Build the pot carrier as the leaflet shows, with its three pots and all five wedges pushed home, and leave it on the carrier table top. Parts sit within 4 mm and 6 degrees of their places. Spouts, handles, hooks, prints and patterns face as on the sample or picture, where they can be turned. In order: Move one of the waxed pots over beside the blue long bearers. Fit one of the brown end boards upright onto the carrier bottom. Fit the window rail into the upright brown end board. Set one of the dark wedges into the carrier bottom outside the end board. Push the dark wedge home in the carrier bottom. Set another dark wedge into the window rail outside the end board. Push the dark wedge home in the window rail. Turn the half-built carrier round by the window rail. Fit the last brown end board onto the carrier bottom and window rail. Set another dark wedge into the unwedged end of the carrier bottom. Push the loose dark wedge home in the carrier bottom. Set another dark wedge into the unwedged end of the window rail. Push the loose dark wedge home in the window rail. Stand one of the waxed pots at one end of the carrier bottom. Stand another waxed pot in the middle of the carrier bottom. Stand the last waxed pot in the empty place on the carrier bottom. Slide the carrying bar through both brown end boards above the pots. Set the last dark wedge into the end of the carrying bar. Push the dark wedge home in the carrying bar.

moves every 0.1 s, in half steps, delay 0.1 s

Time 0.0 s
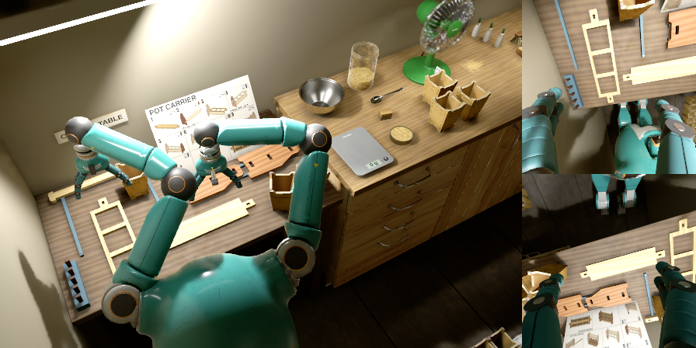C549 R461787488499600500404499474126t500425646i512574647m488574647e533743494 L376781485500600500597500526126t500575645i512426647m488426647e442747459

hold
L508490510
L521472525
L539460547
L554460565
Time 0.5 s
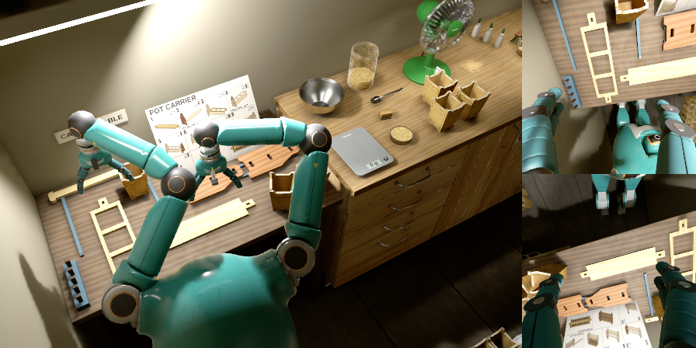C549 R461787488499600500404499474126t500425646i512574647m488574647e533743494 L379777489500600500597501526126t500575645i512426647m488426647e442747459

L560466571e496498500
L556470565e492492498
L547482555e490492502
L537496545e494496502
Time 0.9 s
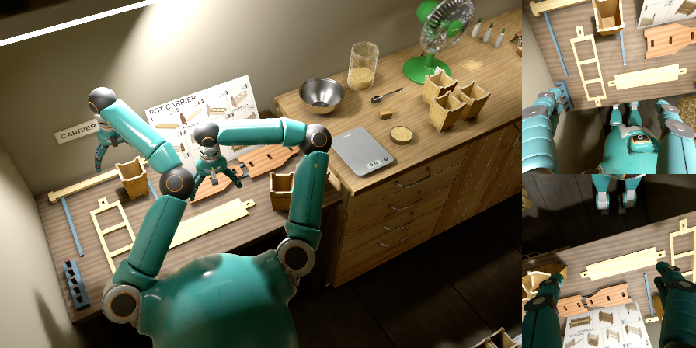C549 R461787488499600500404499474126t500425646i512574647m488574647e533743494 L391770503499600500597501526126t500575645i512426647m488426647e441747459

L523504529500500498500e496498500
L508502512
hold
hold
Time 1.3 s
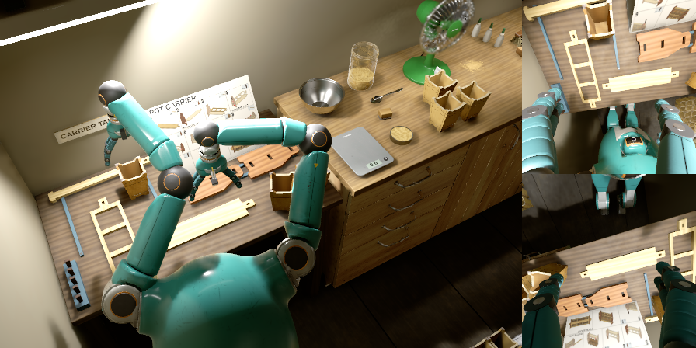C549 R461787488499600500404499474126t500425646i512574647m488574647e533743494 L396770508500600500597500526126t500575645i512426647m488426647e440746459

hold
hold
B500499503
B500497510
B501494519
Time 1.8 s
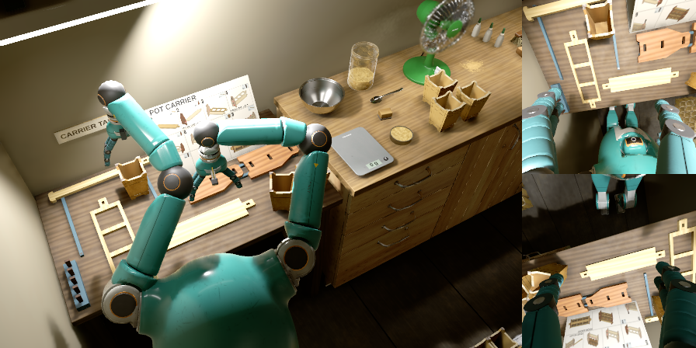C549 R461787488499600500404499473126t500425646i512574647m488574647e533743494 L395770508500600500597500526126t500575645i512426647m488426647e440746459

B502490529
L502500502 B502487539
B502485547
B503482555
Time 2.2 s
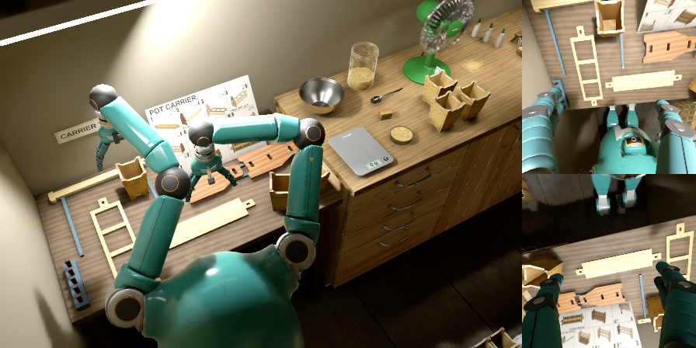C549 R456787489499600500406499466126t500425646i512574647m488574647e528743501 L390770503500600500594500534126t500575645i512426647m488426647e439746458

B503480562
B504478568
B504477572
B505475576
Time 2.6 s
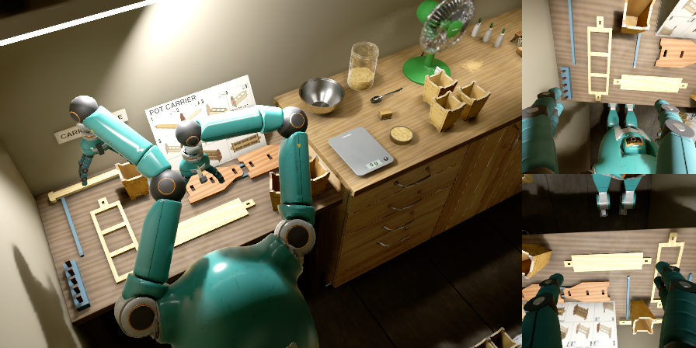C549 R447787489499600500414499449126t500425646i512574647m488574647e516743514 L379770491500600500586500551126t500575645i512426647m488426647e435746455

B505475579
B505474580
B505474580
B505474579
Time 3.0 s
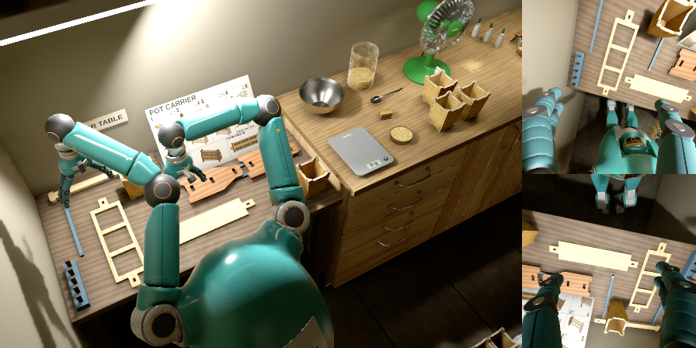C549 R436787487499600500428499430126t500425646i512574647m488574647e496743527 L369770473500600500572500570126t500575645i512426647m488426647e432746451

B505475577
B504477574
B504478569
B503480563
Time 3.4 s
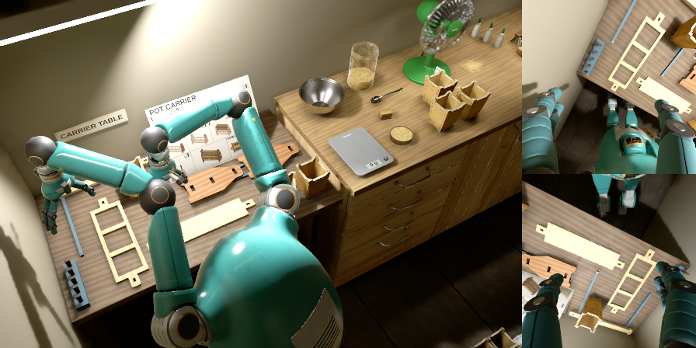C549 R425787482499600499447499415126t500425646i512574647m488574647e474743536 L364770453500600500554500584126t500575645i512426647m488426647e430746447

B503482557
B503484550
B502486541
B501490532
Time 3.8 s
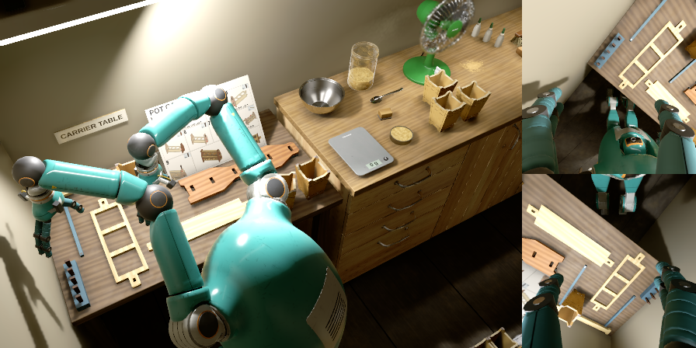C549 R418787477499600499463499407126t500425646i512574647m488574647e457743538 L362770437500600500538500593126t500575645i512426647m488426647e429746443

B501493522
B501496513
hold
hold
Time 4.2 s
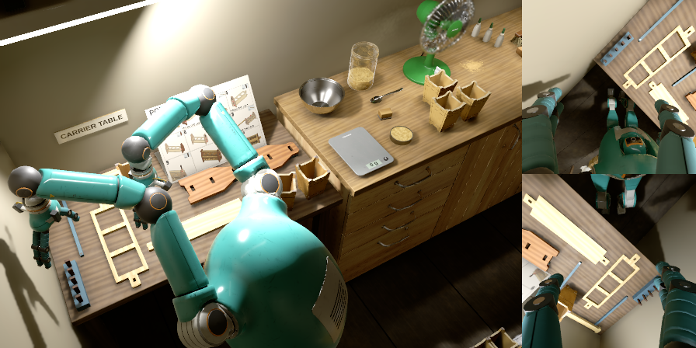C549 R415787474499600499470499405126t500425646i512574647m488574647e450743538 L363770430500600500531500595126t500575645i512426647m488426647e428746441

hold
hold
hold
R506506510504490500500t500502500i500498500m500498500
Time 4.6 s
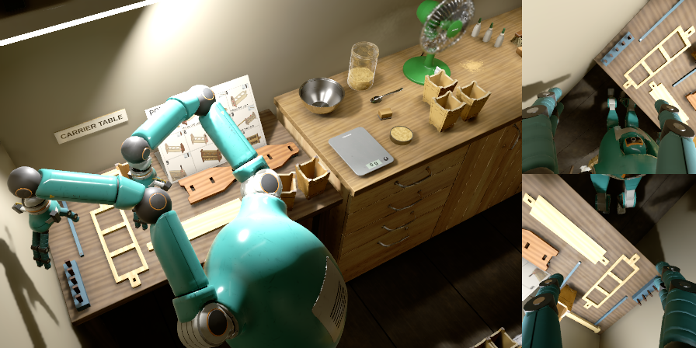C549 R415787474499600499470499405126t500425646i512574647m488574647e450743538 L363770430500600500531500595126t500575645i512426647m488426647e428746441

R517516522508478498500t500511500i500489500m500489500
R525540535512466496500t500512500i500488500m500488500
R533562547514458496500t500510499i500490499m500490499
R537580555512454496500t500506502i500496501m500496501e515538544
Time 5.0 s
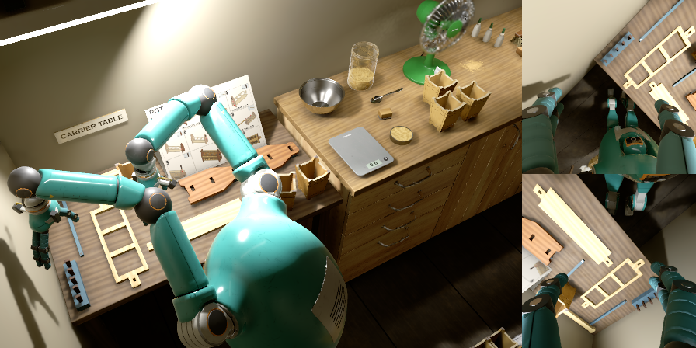C549 R418792479500600505484505401113t500434646i512564647m488564647e450745541 L363770430500600500531500595126t500575645i512426647m488426647e428746441

R537592557508452494500t500497500i500499500m500499500e521542547
R535600557502452494500t500499500e531550557
R533602557494454496500t500501498
R527600553488460496500t500508501i500494501m500494501
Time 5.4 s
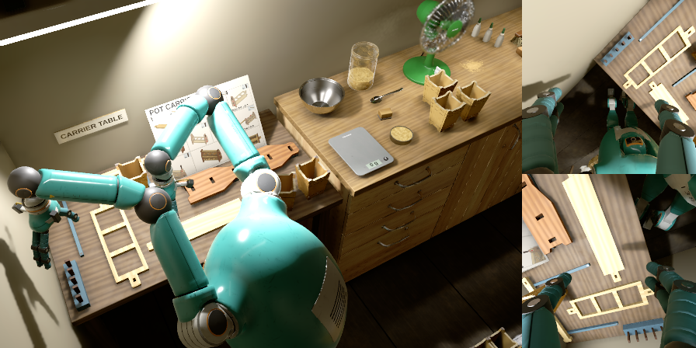C549 R426811491501599511520511403107t500436646i512560647m488560647e455754552 L363770430500600500531500595126t500575645i512426647m488426647e428746441

R519594546486468498500t500521501i500484501m500484501
R513584534488476500500t500505500i500497500m500497500
R509576524492482500500t500494499i500505499m500505499
R504564514494488500500e514526512
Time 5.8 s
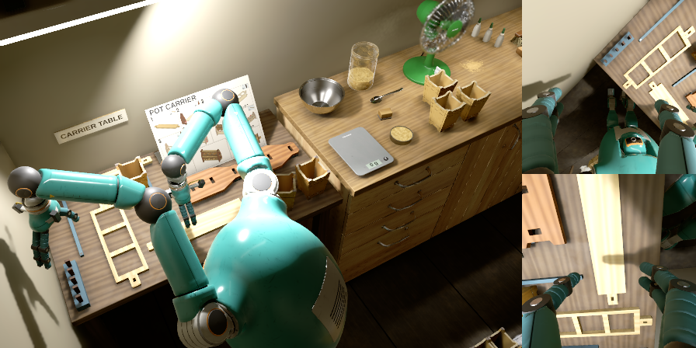C549 R431832500500600502544502410083t500451647i512550648m488550648e466768564 L363770431500600500531500595126t500575645i512426647m488426647e428746441

R502552506i500506499m500506499
R500538502500498500500
R500528500
R500514498
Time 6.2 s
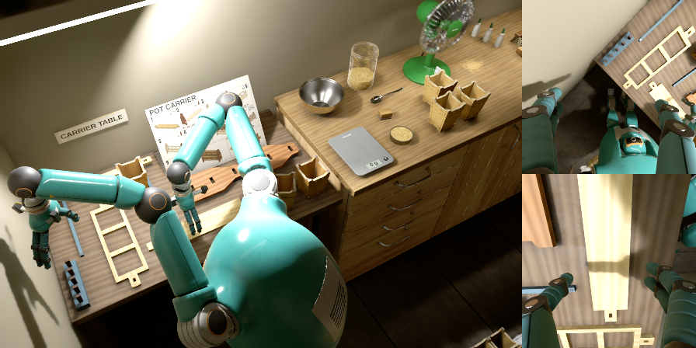C549 R432844502500600500549500413103t500439646i512559647m488559647e467773566 L363770430500600500531500595126t500575645i512426647m488426647e428746441

hold
R500500500
hold
R500502500
R500514502500502502500
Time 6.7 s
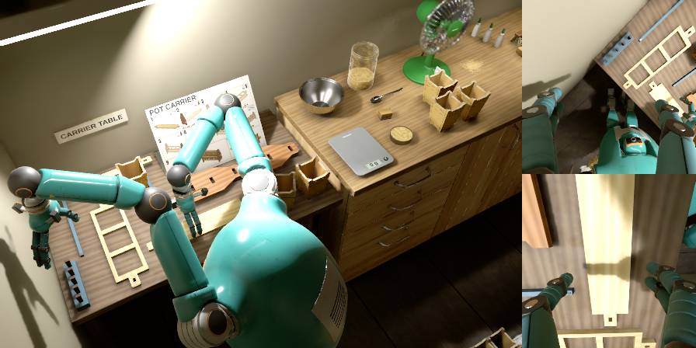C549 R432846502500600500549500413104t500439646i512560647m488560647e467774566 L363770430500600500531500595126t500575645i512426647m488426647e428746441

R502526504
R502532504498502502500
R500534502
R500532500
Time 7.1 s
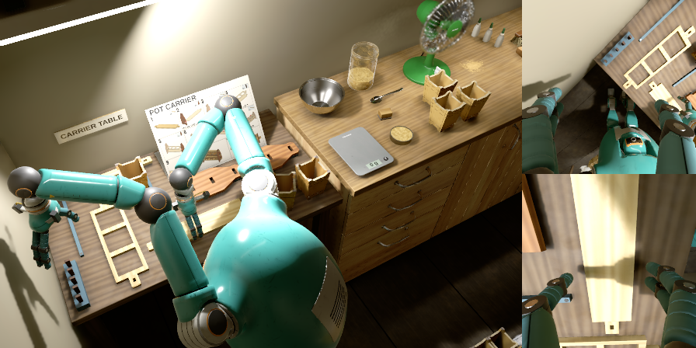C549 R432851503499600499548500412104t500439646i512560647m488560647e467776566 L363770430500600500531500595126t500575645i512426647m488426647e428746441

R500528500
R500522500
R500516500
hold
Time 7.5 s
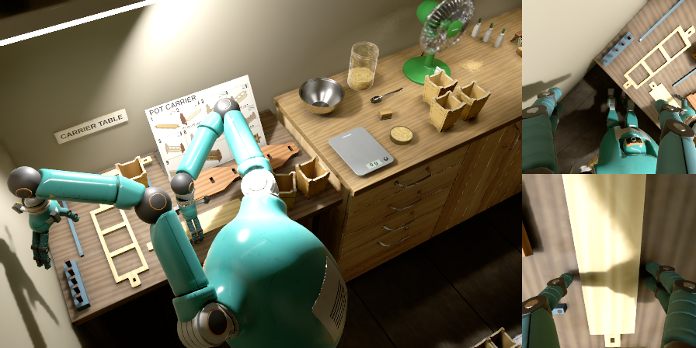C549 R432857503499600499548500412104t500439646i512560647m488560647e465779567 L363770430500600500531500595126t500575645i512426647m488426647e428746441

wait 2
Rt500505500i500495500m500495500
hold
Ri500495500m500495500
Rt500503500i500495500m500495500
Ri500494500m500495500
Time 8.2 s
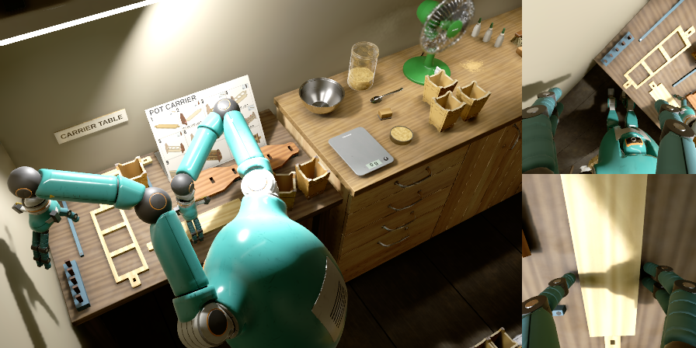C549 R432857503499600499548500412096t500443646i512556646m488555647e465780567 L363770430500600500531500595126t500575645i512426647m488426647e428746441

Rt500502500i500494500m500495500
Rt500503500i500494500m500495500
Ri500494500m500495500
Rt500503499i500494500m500494500
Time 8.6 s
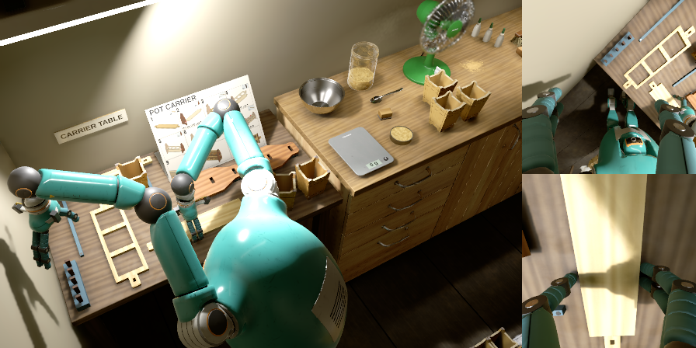C549 R432857503499600499548500412088t500446646i512550646m488550646e465780567 L363770430500600500531500595126t500575645i512426647m488426647e428746441

Rt500504499i500499500m500494500
Rt500504500m500494500
Rt500500501i500498500m500499500
Rt500510500i500490500m500491500
Rt500522499i500481499m500483499
Rt500530496i500476498m500476498
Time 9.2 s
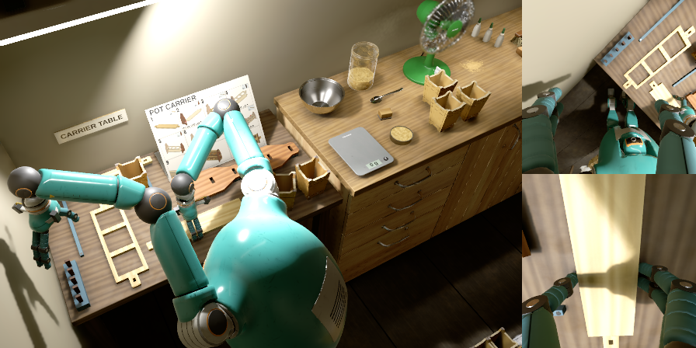C549 R432857503499600499548500412081t500449646i512547646m488547646e465780567 L363770430500600500531500595126t500575645i512426647m488426647e428746441

hold
R500502500502500500500t500531495i500475497m500475497
hold
hold
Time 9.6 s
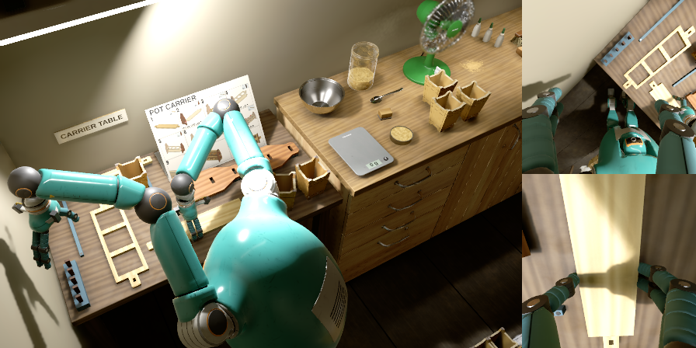C549 R432857503499600499548500412078t500451645i512546646m488545646e465780567 L363770430500600500531500595126t500575645i512426647m488426647e428746441

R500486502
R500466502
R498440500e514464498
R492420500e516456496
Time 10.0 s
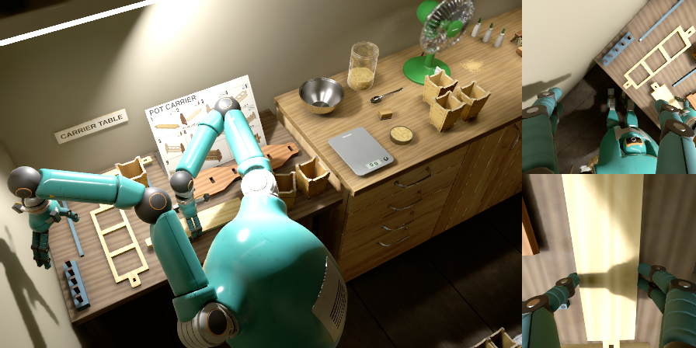C549 R432852503499600500548500412078t500451645i512546646m488545646e466778567 L363770431500600500531500595126t500575645i512426647m488426647e428746441

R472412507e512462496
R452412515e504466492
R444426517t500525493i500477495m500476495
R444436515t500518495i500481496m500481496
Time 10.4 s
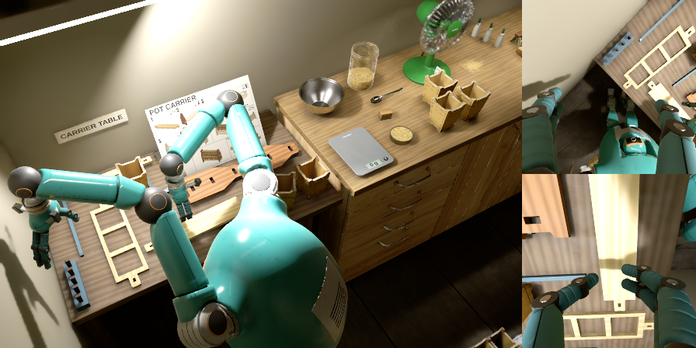C549 R425834505499600500548500412027t500479641i512523644m488523644e469770565 L363770430500600500531500595126t500575645i512426647m488426647e428746441

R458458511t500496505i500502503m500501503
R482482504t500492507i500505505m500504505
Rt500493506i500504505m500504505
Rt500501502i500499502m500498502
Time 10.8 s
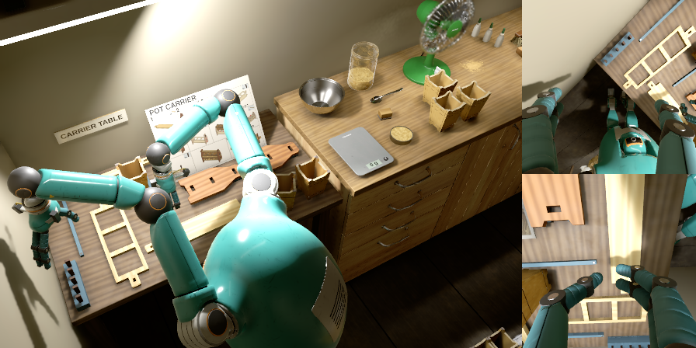C549 R418826507499600500548500412020t500481645i512519646m488518646e466767564 L363770430500600500531500595126t500575645i512426647m488426647e428746441

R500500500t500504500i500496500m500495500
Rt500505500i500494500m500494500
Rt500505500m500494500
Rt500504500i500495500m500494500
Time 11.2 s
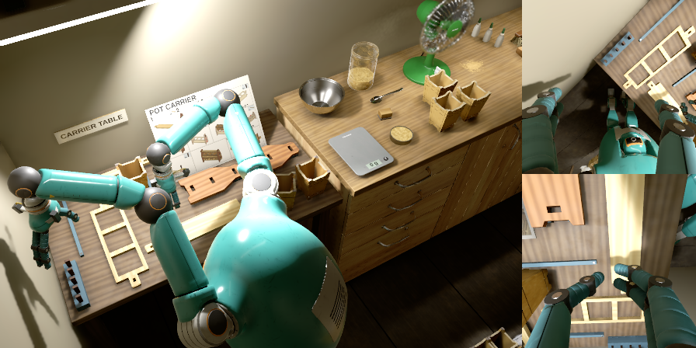C549 R418826507499600500548500412011t500485645i512514647m488513647e466767564 L363770430500600500531500595126t500575645i512426647m488426647e428746441

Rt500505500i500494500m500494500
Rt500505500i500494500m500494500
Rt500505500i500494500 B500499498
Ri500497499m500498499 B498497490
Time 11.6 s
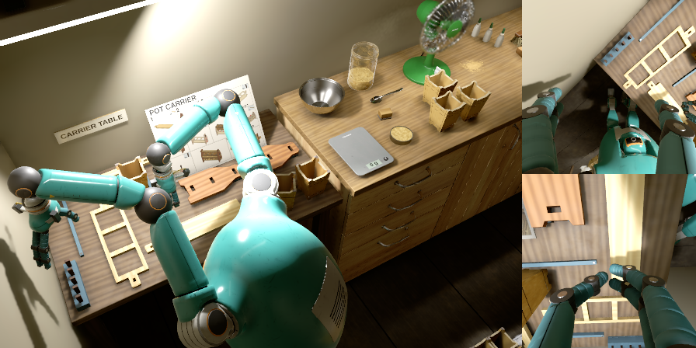C549 R418826507499600500548500412000t500491645i512508647m488506647e466767564 L363770430500600500531500595126t500575645i512426647m488426647e428746441

Rt500511495i500491496m500490496 B495492476
Rt500519489i500484492m500484492 B493487461
Rt500523485i500481490m500481489 B490483448
Rt500515491i500488494m500487493 B488480438
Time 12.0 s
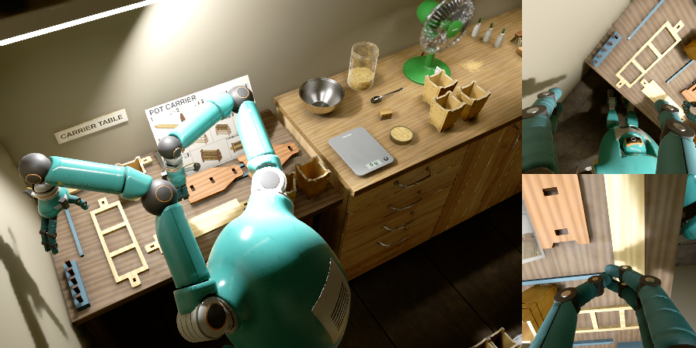C549 R428826516499600500540500408000t500497643i512502645m488501646e478767568 L367770445500600500539500592126t500575645i512426647m488426647e432746448

Rt500508496i500494497m500493496 B487478432
Rt500501500i500499500m500499500 B486477429
Rt500497501i500503501m500501501 B486477429
Rm500501500 B487478432
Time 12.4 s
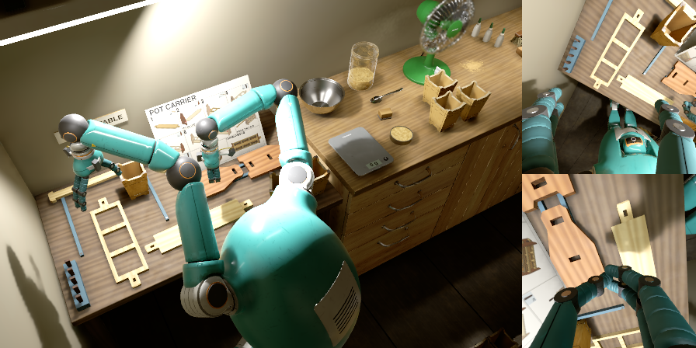C549 R457826536499600500520500402000t500496644i512503645m488502646e514767576 L381770479500600500557500582126t500575645i512426647m488426647e445746467

B488480439
B490484450
B493488463
B496493477
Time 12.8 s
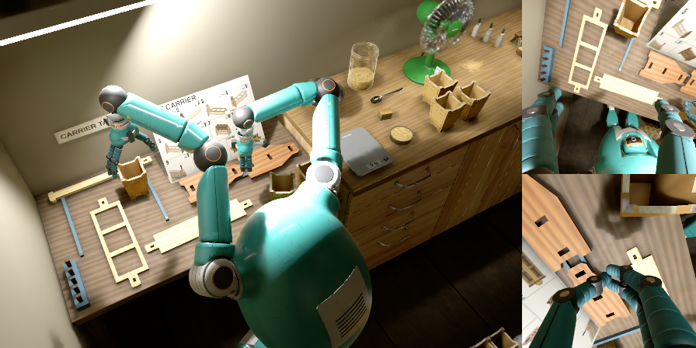C549 R483826548499600500503500400000t500495644i512504646m488503646e549767576 L399770504500600499570500571126t500575645i512426647m488426647e461746483

Ri500499500 B499497491
hold
hold
hold
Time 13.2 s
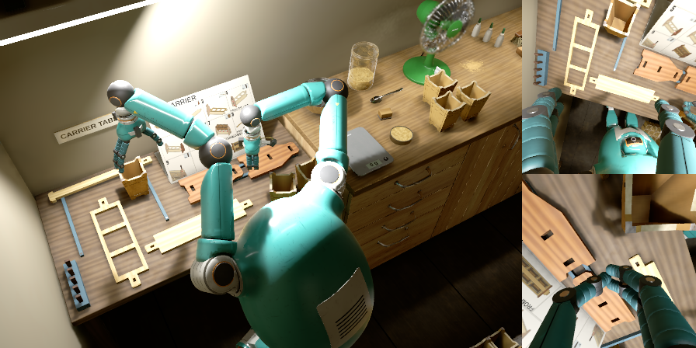C549 R487826549499600500501500400000t500495644i512504646m488503646e556767576 L402770508500600500572500569126t500575645i512426647m488426647e465746486

hold
hold
hold
R502498502
R514486514m500499500
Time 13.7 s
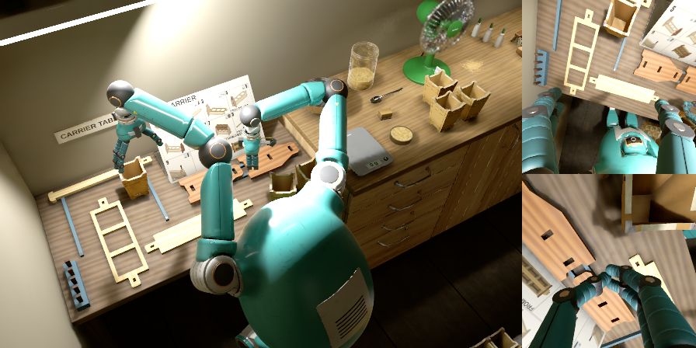C549 R487826549499600500501500400000t500495644i512504646m488503646e556767576 L402770508500600500572500569126t500575645i512426647m488426647e465746486

R531472531
R553466553
R572468570
R580470582
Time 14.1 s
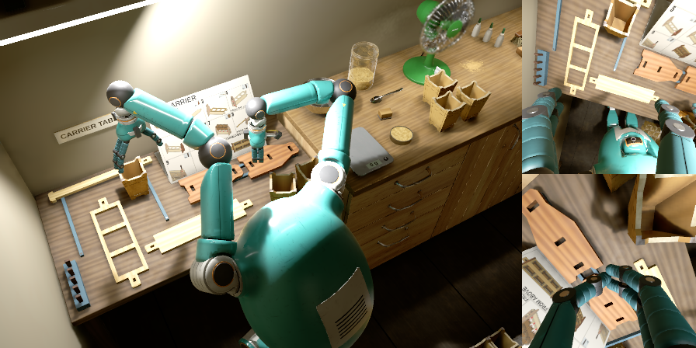C549 R494821555499600500501500400000t500494644i512504646m488503646e566767574 L402770508500600500572500569126t500575645i512426647m488426647e465746486

R584474584t500501500
R580478580
R574482572
R564486564
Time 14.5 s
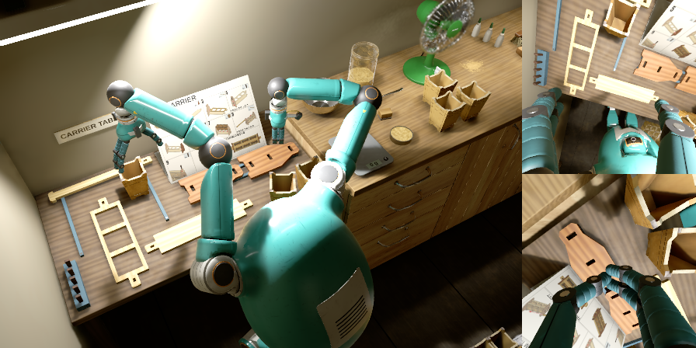C549 R512816573499600500501500400000t500495644i512504646m488503646e585769567 L402770508500600500572500569126t500575645i512426647m488426647e464746486

R555490557
R545496545
R537500535
R527506525
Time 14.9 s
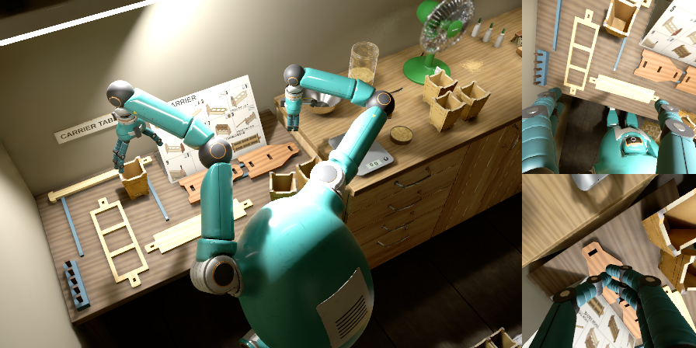C549 R524813585499600500501500400000t500495644i512504646m488503646e594769562 L402770508500600500572500569126t500575645i512426647m488426647e465746486

R516512518
hold
R502502502
R500500500
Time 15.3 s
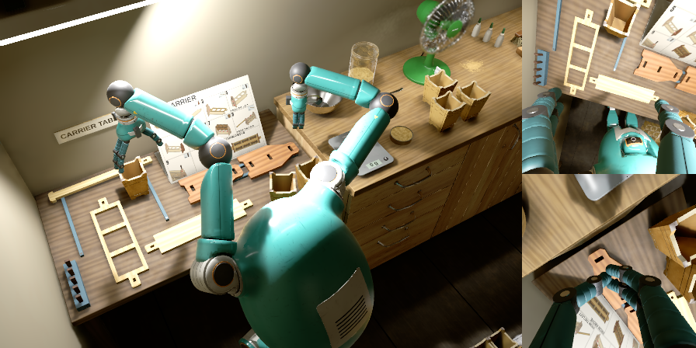C549 R528815589499600501501501400000t500495644i512504646m488503646e596770560 L402770508500600500572500569126t500575645i512426647m488426647e465746486

hold
hold
hold
hold
R498500500
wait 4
L498500498
L496498496500498502500
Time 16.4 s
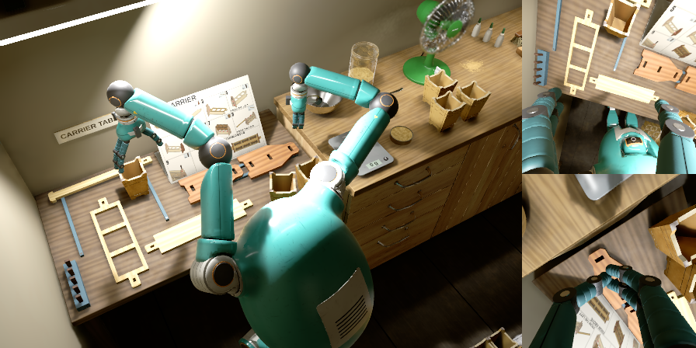C549 R528815589499600501501501400000t500495644i512504646m488503646e596770560 L402770508500600500572500569126t500575645i512426647m488426647e465746486

L494498494500496504500
L492498494498494504500
L488498492498492506500e494510506
L486496490498490506500e492514508
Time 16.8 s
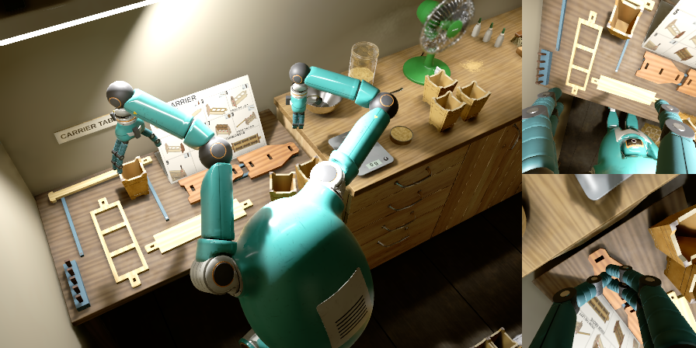C549 R528815589499600501501501400000t500495644i512504646m488503646e596770560 L401769507498600499570502571126t500575645i512426647m488426647e464746486

L484494486498490508500e494512508
L482492484498490510500e496510506
L482492484498488512500e496510506
L482492482496486512500e494516508
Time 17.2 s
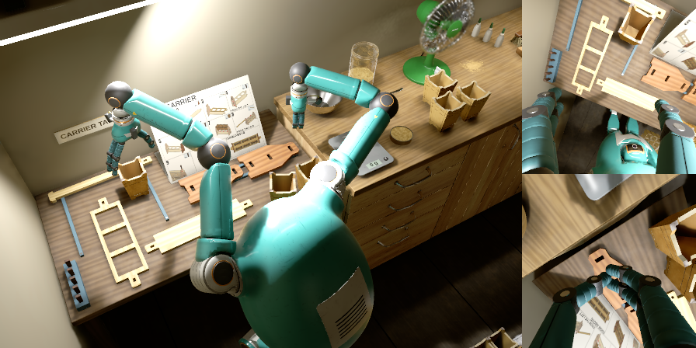C549 R528815589499600501501501400000t500495644i512504646m488503646e596770560 L397768504492600498565507576126t500575645i512426647m488426647e463749488

L480488481496484514500e492518510
L480486481496484516500e494518510
L481486478496482518500e496518510
L483484476496482518500e494522510
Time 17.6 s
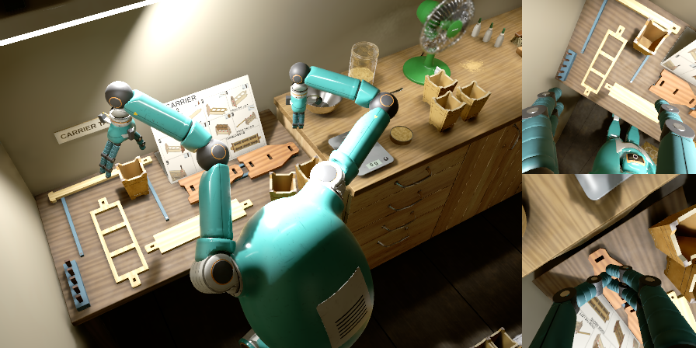C549 R528815589499600501501501400000t500495644i512504646m488503646e596770560 L392765500482598494554515583126t500575645i512426647m488426647e462752490

L483480476497482520500e490526512
L485476478497482522500e492526512
L489474478497482524500e494526512
L492472480495482524500e496528510
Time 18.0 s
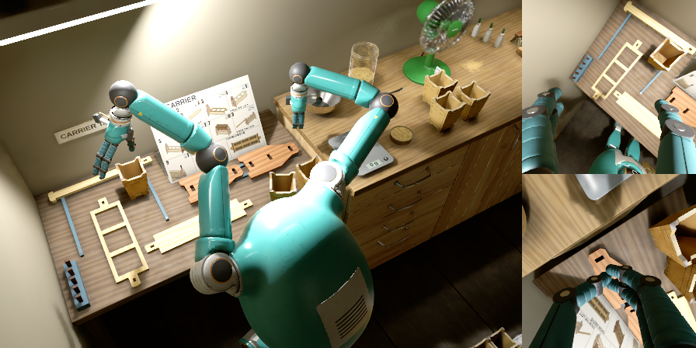C549 R528815589499600501501501400000t500495644i512504646m488503646e596770560 L388761494468594488539524589126t500575645i512426647m488426647e461758492

Rm500499500 L496470482495482526500e496530510
L500468484495482528500e494536512
L506466486497484530500e496536512
L510464490497486532500e496538512
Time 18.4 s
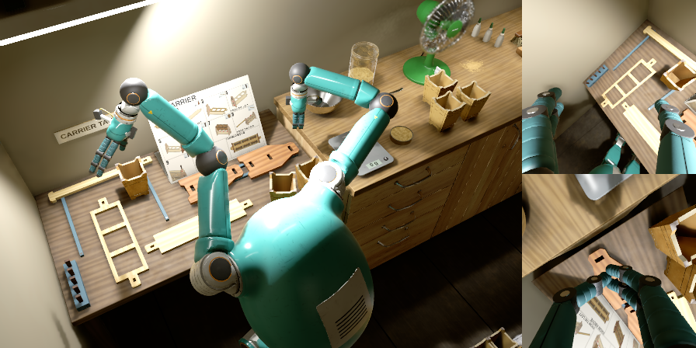C549 R528815589499600501501501400000t500495644i512504646m488503646e596770560 L387754490453586480521533592126t500575645i512426647m488426647e459764494

Re498502502 L516466496495486534500e498540512
L522462499495486534500e500538510
L528468505495488534500e500540512
Re500502500 L536460505497490538500e502540508
